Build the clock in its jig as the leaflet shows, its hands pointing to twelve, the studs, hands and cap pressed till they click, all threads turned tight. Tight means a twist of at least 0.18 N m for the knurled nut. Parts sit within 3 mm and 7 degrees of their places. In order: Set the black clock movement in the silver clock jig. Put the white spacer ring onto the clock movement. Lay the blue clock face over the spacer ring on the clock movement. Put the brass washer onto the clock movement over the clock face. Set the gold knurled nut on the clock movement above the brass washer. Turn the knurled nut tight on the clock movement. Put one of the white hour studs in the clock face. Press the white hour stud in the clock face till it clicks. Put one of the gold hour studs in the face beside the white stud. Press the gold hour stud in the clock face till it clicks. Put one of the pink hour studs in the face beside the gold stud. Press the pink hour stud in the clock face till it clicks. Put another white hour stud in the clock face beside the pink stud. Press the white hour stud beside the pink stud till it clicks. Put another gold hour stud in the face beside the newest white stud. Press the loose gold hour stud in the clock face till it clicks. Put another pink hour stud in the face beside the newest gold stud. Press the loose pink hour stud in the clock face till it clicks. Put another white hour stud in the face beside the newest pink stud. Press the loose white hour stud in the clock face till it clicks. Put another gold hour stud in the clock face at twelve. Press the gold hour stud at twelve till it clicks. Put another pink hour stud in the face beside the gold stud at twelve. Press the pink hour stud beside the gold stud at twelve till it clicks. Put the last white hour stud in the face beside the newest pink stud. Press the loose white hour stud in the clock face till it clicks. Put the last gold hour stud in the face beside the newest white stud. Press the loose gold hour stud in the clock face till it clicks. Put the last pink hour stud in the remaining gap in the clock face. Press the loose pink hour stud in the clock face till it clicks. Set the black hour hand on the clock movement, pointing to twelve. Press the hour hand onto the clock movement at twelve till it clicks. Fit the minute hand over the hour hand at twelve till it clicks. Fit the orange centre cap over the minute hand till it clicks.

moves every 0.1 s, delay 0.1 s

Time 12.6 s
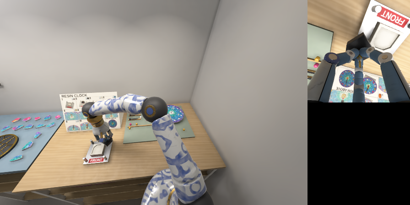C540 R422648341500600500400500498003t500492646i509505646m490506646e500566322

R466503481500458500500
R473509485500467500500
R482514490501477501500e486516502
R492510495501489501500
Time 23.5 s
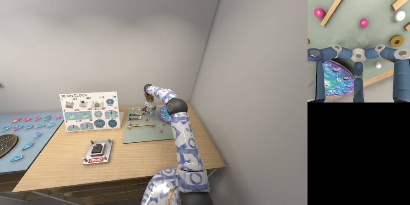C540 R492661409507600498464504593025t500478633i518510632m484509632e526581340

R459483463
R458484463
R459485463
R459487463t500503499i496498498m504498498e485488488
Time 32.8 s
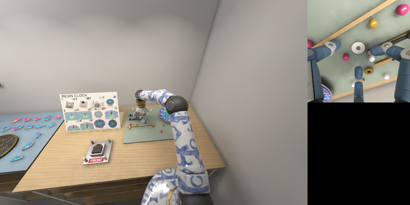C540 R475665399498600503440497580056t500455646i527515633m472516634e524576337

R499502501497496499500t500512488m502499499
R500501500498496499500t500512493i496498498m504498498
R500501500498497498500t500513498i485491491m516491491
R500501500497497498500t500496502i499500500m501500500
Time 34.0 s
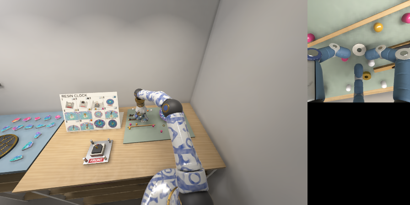C540 R475667399503600493431507572033t500474632i520512631m479512631e520583341

R500501500t500499500
R500510500
R500519500
R500518500
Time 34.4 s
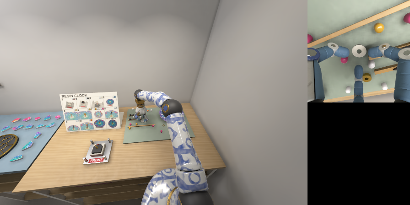C540 R475670399503600494431506572039t500472632i524514633m476514632e520584341

R500511500
R500505500
hold
hold
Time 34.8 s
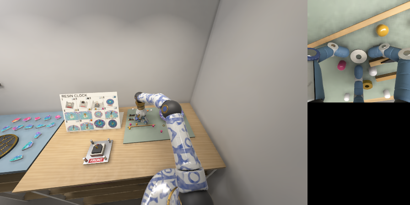C540 R475674399503600494431506572039t500472632i524514633m476513632e520586342

Rt500506500i496497500m504498501
hold
Rt500505500i496497500
Rt500503500i495498500m504498500
Rt500502500i495498500m504498500
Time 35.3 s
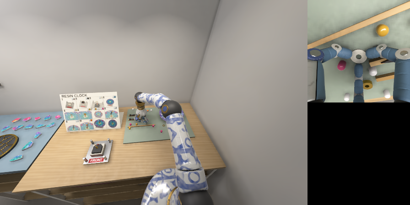C540 R475674399503600494431506572029t500478632i520511633m480511632e520586342

Rt500503500i495498500m504498500
Rt500499500i499500500m500500501
Rt500501498i497498497m503498498
Rt500502498i495497497m505497497
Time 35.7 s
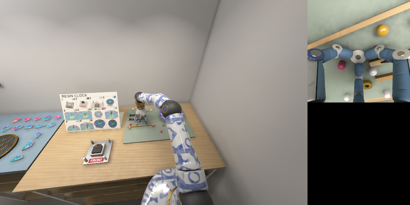C540 R475674399503600494431506572025t500479633i517510633m482510633e520586342

hold
Rm504498498
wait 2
R499488498
R495476494
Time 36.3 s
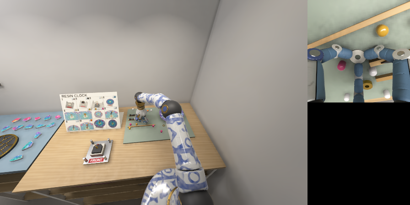C540 R475674399503600494431506572025t500478632i517509633m482510632e520586342

R484471483500503500500
R473474473500505500500e493480488
R467478467500506500500
R465480465500506500500
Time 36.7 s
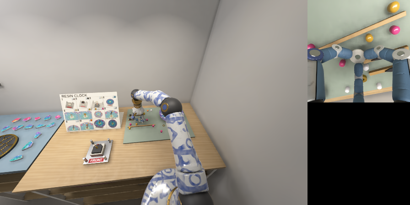C540 R468663393502600494434506574025t500478632i517509633m482510632e519579338

R465482465500506500500
R465483466499506500500
R464484465499506500500
R464485465500506500500
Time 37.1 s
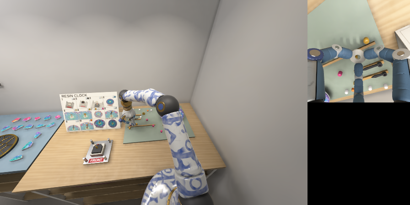C540 R453656378502600494441506580025t500478632i517509633m482510632e512571332

R464487464500506500500
R464488464499506501500
R464490464499506501500e483498489
R463492463500506500500e481500489
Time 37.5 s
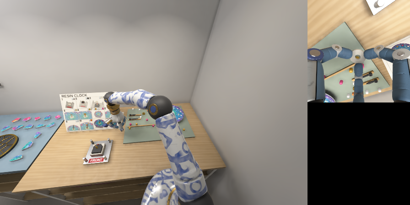C540 R438650362502600494448506585025t500478632i517509633m482510632e504567325

R463493463500506500500
R463494463499506500500
R464495463499506501500
R465497464500505501500
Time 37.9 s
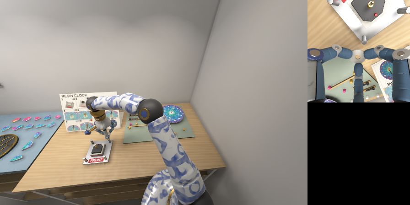C540 R422647347501600493456507590025t500478632i517509633m482510632e495568320

R470502470500504501500
R477508478500504500500
R488507489
hold
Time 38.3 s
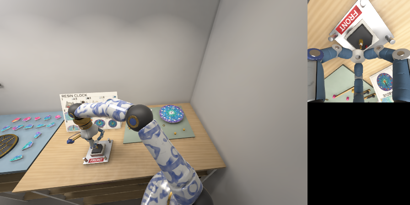C540 R409648333501600493463507593025t500478632i517509633m482510632e485571314

hold
hold
hold
hold
R499502501
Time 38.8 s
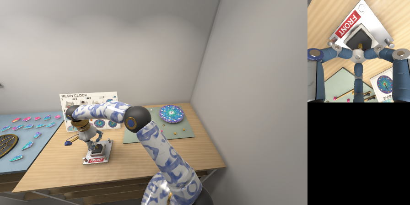C540 R409648333500600493463506593025t500478632i517509633m482510632e485571314

R497505501
R497509501
R499511500
R501513500
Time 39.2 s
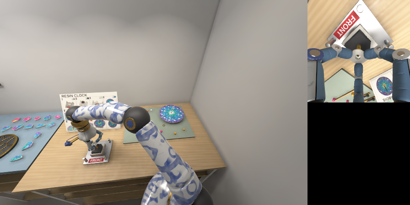C540 R408650333500600493463506593025t500478632i517509633m482510632e484572315

R501513500
R500508500
hold
hold
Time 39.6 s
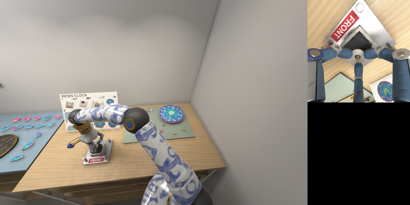C540 R408655333500600493463506593025t500478632i517509633m482510632e483574315

hold
R500500500
R500501500
R501502500
hold
R500500501
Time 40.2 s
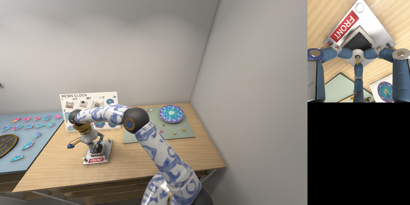C540 R408656333500600493463506593025t500478632i517509633m482510632e483574315

R499500500
hold
R500501499i495498496m503497498
hold
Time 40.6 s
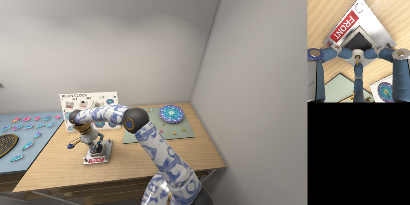C540 R408656333500600493463506593025t500478632i517509633m482510632e483574316

R501501500
R501501500
R500501500
hold
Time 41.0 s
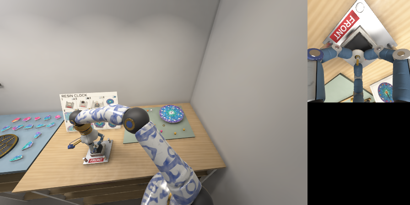C540 R408657333500600493463506593025t500478633i516510632m481509632e483574316

Ri496498498m504498498
hold
hold
R500503500
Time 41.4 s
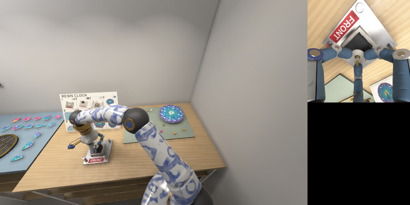C540 R408657333500600493463506593025t500478633i516510632m481509633e483574316

R501506500
R501507500
R500507500
R500506500
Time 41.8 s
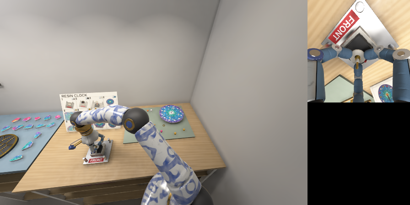C540 R408659333500600493463506593025t500478633i516510632m481510633e483575316

R500504500i498498499m503499499
Rt500501500i499499500m501500500
Rt500499500i501500500m499500500
R500500500t500498500i501501500m498500500
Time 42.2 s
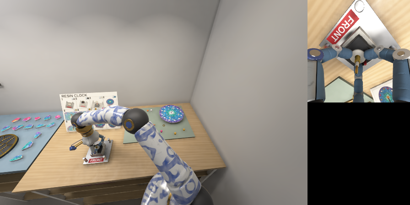C540 R408661333500600493463506593025t500478633i516510632m482510633e482575316

Rt500497500i502502500m497501500
Rt500495500i506504500m495503500
Ri506503500
Rt500498500m498503500
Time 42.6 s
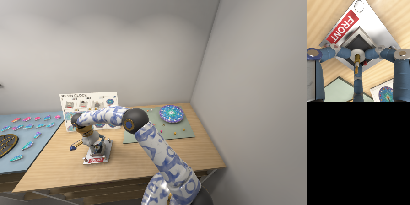C540 R408661333500600493463506593031t500475633i519512632m479511633e482575316

hold
hold
hold
hold
R500486500
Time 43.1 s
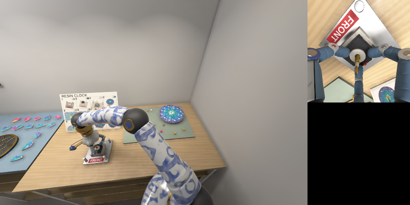C540 R408661333500600493463506593038t500473633i523514632m477514633e482575316

R500473500
R500467500
R500470500
R500482500
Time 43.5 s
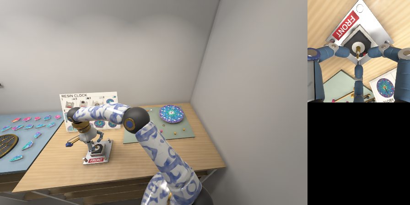C540 R407650333500600493463506593038t500473633i523514632m477514633e483572315

hold
R500499500
hold
Ri500500501
Rt500506504i498499505m504498503
Rt500525508i495499515m505497515
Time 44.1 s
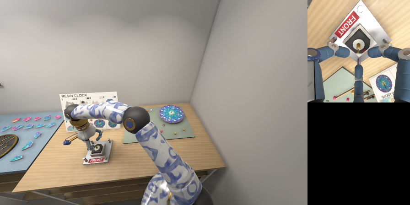C540 R408647333500600493463506593038t500473633i523514632m477514633e484571314

Rt500542505i495501520m502498521
Rt500551493i492500516m506495517
Rt500538489i491498508
hold
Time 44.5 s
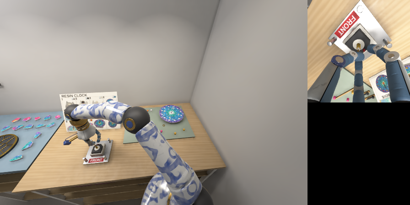C540 R408647333500600493463506593027t500513640i521516653m477513654e484571314

Rt500504498i496498500m503498499
Rt500497502i495497496m504498496
Rt500490507i493493484m505498485
Rt500476513i498495467m502500467
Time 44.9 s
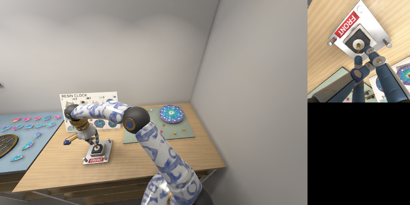C540 R408647333500600493463506593027t500531633i513512655m485508654e484571314

Rt500477511i507500460m498502460
Rt500477510i510504469m493505471
Rt500482508m496504482
Rt500492503i503503496m497503496
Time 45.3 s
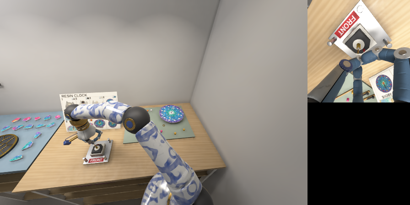C540 R408647333500600493463506593011t500509643i514507616m486507616e484571314

Rt500497500i502501498m498501497
R501498500
R501485500i500500498
R500474500e503496499
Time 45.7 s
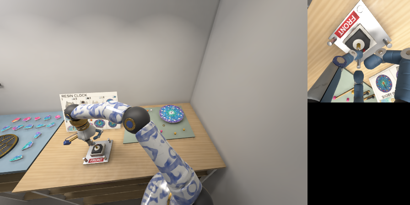C540 R408647333500600493463506593009t500500646i517509609m484509609e484571314

R500480500
hold
hold
hold
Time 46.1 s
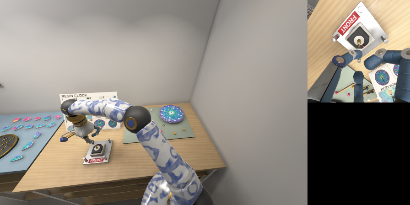C540 R408640333500600493463506593009t500500646i517509609m483509608e485570313

hold
R499501499499499502500
R498504499498497505500e506495500
R498506499497495509500e510490499
R497508500496494513500e514486498
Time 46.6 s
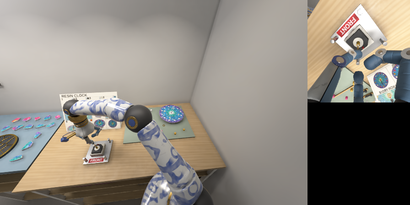C540 R407641333496600491460506591009t500500646i517509609m483509608e486569313

R498509503496495517500e519483498
R501509511498498519500e523481498
R507508521502501522500e526478496
R515507534507506523500e529477493
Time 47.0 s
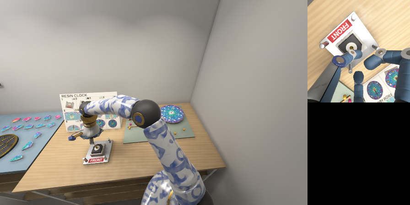C540 R406645335472595487454499589009t500500646i517509609m483509608e493562313

R528505550512513521500e530477490
R545504564517519517500e530477488
R568502575523524512500e531477485
R593501577526529504500e530479482
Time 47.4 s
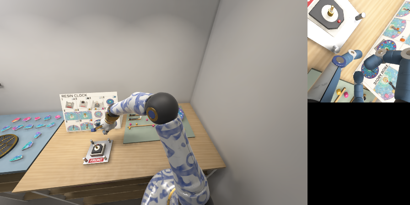C540 R419647359446583514478470593009t500500646i517509609m483509608e505553309

R615500569526532496500e527481480
R632499555525534489500e524483478
R641498535521534483500e519485477
R639498514515533479500e514488478
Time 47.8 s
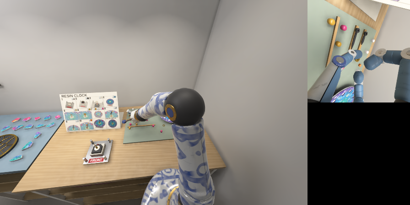C540 R469646387470572563514438577009t500500646i517509609m483509608e518545302

R624497496510529478500e511491481
R601497485505524480500e509494486
R572498482502518485500
R542499487501512491500
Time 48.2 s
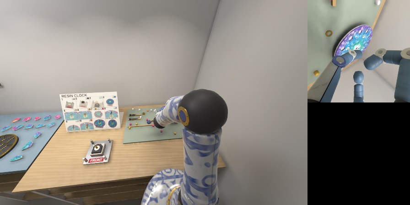C540 R519645386516565575521424561009t500500646i517509609m483509608e525540293

R517500495
R503500499500502498500
hold
hold
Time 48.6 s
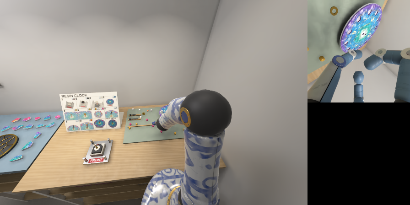C540 R527645383525563573521422559009t500500646i517509609m483509608e525540292

hold
hold
R499514500
R499529500
R499536501
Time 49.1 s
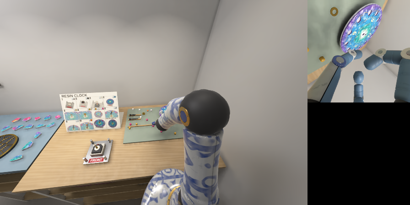C540 R527647383526563573521422559009t500500646i517509609m483509608e525540294

R500533500
R500520499
hold
hold
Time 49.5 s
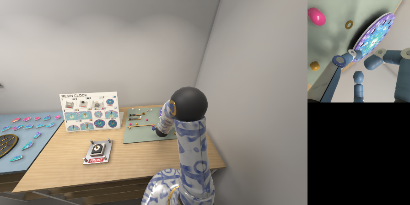C540 R527660383526563573521422559009t500500646i517509609m483509608e522546306

R500500500
R500502501
R500508501
R500515501499500501500
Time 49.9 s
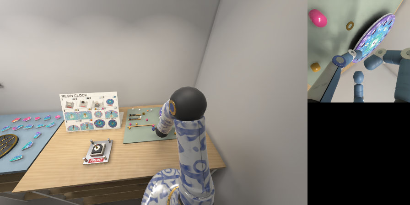C540 R527660383526563573521422559009t500500646i517509609m483509608e522547306

R500518501
R501518502
R502515506
R504511511499499500500
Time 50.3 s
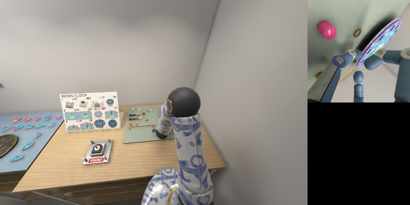C540 R527667384526564573521423560009t500500646i517509609m483509608e521551313

R505506514
R506502515
R506500516
R506500515
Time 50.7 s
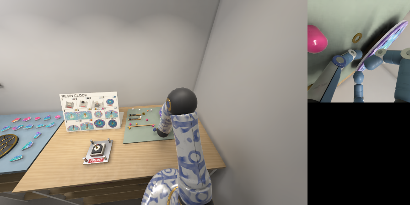C540 R529670390525564572521423561009t500500646i517509609m483509608e521554317

R505500514
R504500511501500500500
R504500510
R503500510501500500500
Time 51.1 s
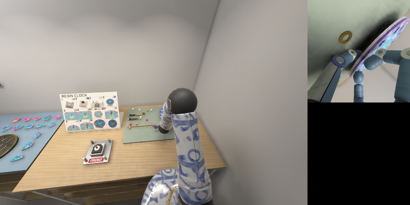C540 R531670395525564573521423561009t500500646i517509609m483509608e522555320

R503500510t500500501
R503500509502500499500
R502499505506500498500
R500498501511500496500
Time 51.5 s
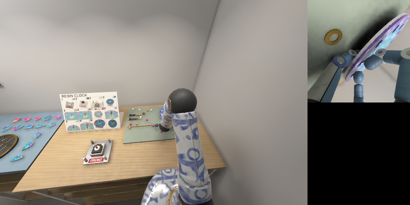C540 R532670400525563574520422559009t500500647i517509609m483509608e523557321

R499498499513500496500
R499497499512500496500
R500497499509500497500t500501499
R500497499508500497500
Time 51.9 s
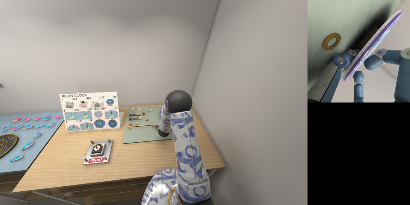C540 R533669400529549582516413546010t500499648i517509609m483509608e521561325

R500497499507500498500t500502498
R499496499506500498500
R499497499505500498500t500503498
R500497499505500498500
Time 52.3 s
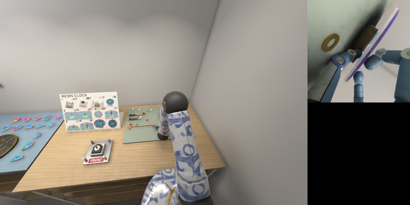C540 R533668400530539587513408537010t500498647i517509609m483509608e519564328

R500496500504500499500t500504498
R500496500504500499500
R500495500504500499500t500506497e502502502
R500495500503500499500
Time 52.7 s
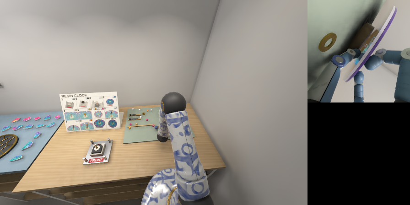C540 R532666400531534589511406532012t500497648i516510609m483510609e518566329

R501494500t500508496
R500494499t500509495i500499499
R500492499t500510495m500499499
R500491500t500511494
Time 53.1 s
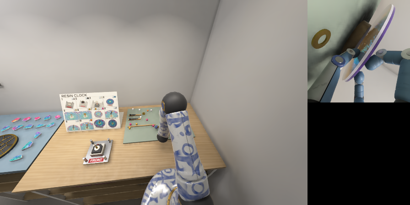C540 R533664400531531590510405530013t500495649i516511609m483510609e519565328

R500489500t500512493i500498499
R500489500500500500500t500513493
R500488500499500500500t500514492m500498499
R500487500t500514492
